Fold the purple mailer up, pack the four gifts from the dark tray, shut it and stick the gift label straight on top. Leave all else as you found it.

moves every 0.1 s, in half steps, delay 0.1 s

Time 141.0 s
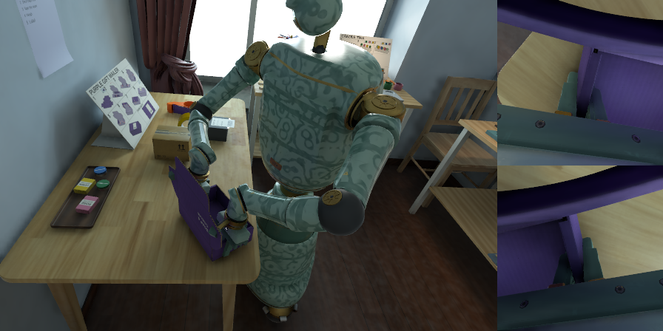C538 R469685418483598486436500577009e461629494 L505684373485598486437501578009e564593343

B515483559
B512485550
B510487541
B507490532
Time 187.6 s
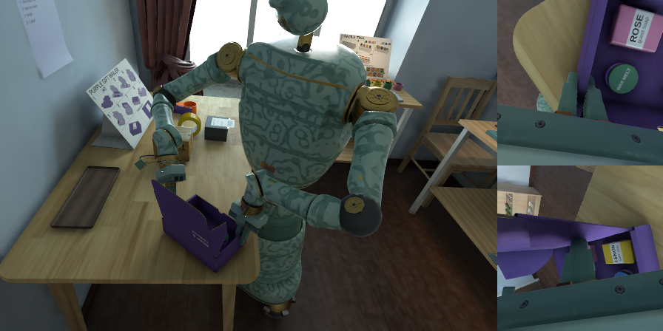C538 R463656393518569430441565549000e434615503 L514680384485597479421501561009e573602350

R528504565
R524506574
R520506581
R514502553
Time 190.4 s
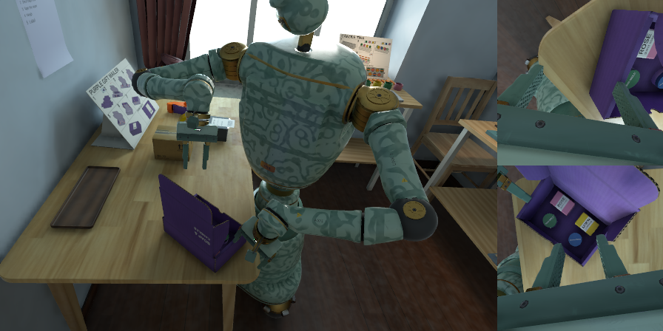C538 R476625407497592462404487474044e424591472 L521675371478596518426472562094e598597345

R503472481508472524500
R500478474508472524500
R495484464508474524500
R493488455508474524500
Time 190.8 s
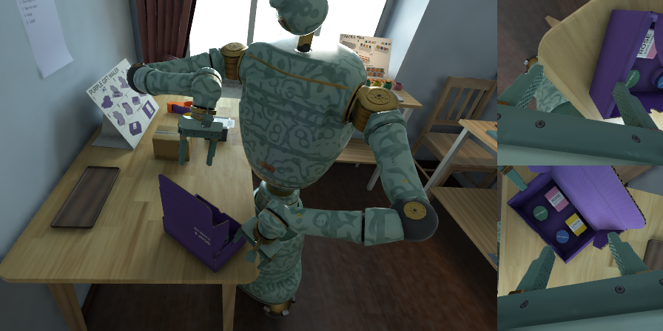C538 R476619402488593466416472454072e427584461 L521675371478596518427472562094e598597345

R493490451507474523500
R493492448507474523500
R490492449507474523500e526500455
R492492452507474523500
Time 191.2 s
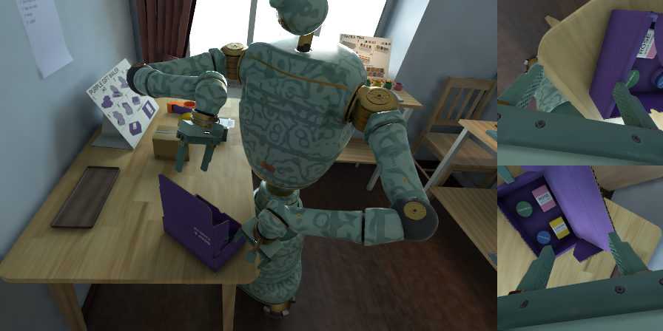C538 R475617391478592468432462437072e431582451 L521675371478596518427472562094e598597345

R495496471503484514500
R498498489
hold
hold
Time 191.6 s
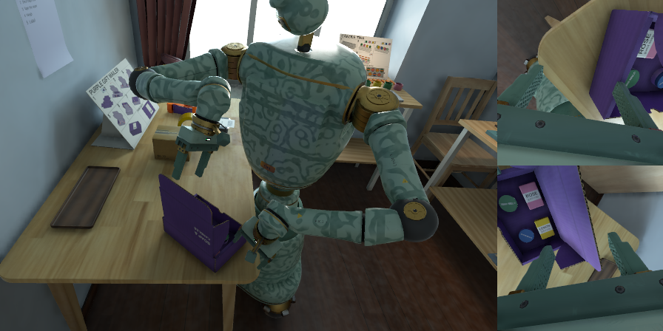C538 R474617386473591468442458430072e433582448 L521675371478596518427471562094e598597345

R498532499500496500500 L503514499
R497562498500492500500 L502518501
R491566492
R487550487
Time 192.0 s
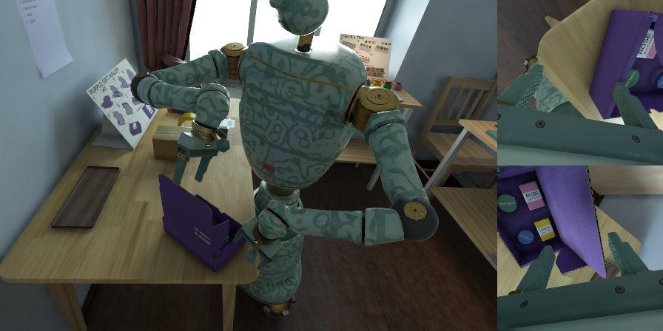C538 R474625386474591467444458428072e434591450 L521675371477596518427471562093e598597345

R492528490
R498510496
hold
hold
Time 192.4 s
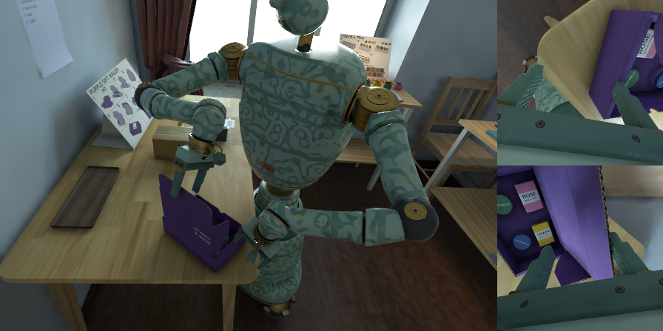C538 R472630384474591467444458428072e435595451 L521675371477596518427471561094e598597345

R498500499500500500460
R498500499500500500460
R498500499500500500460
R500500500500500500460
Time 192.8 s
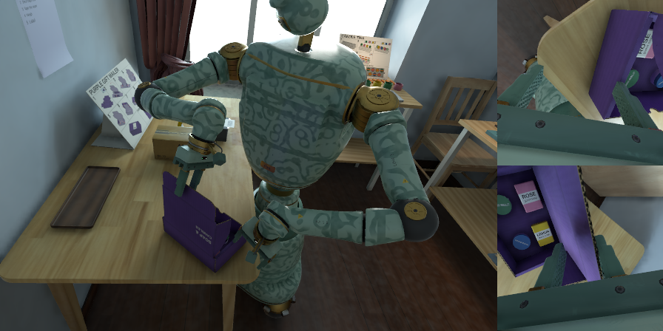C538 R472630384474591467445458428031e435595451 L521675371477596518427471561093e598597345

hold
hold
R497498498496500502500e502508501
R493498493486500510500e504518505
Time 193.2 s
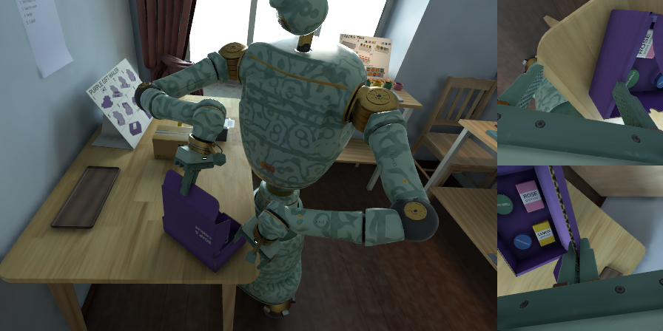C538 R472630384474591467445458428003e435595451 L520675371477596518427470561094e598597345

R489500488476500520500
R486502484471502524500
R486504481471502524500
R482506479471502524500
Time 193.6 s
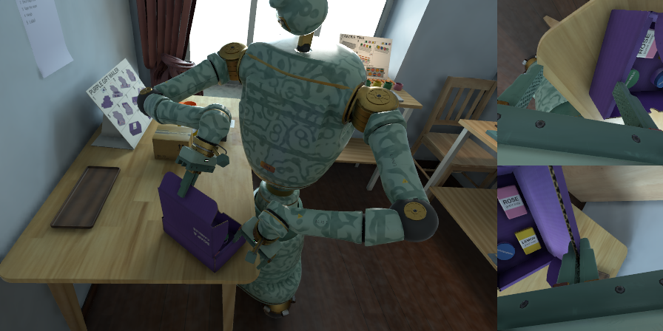C538 R470631381463578450452438438003e436601454 L520675371477596518427471561094e598597345

R481508478471502524500
R481512478471502524500
R480514476471502524500
R480516476471504524500
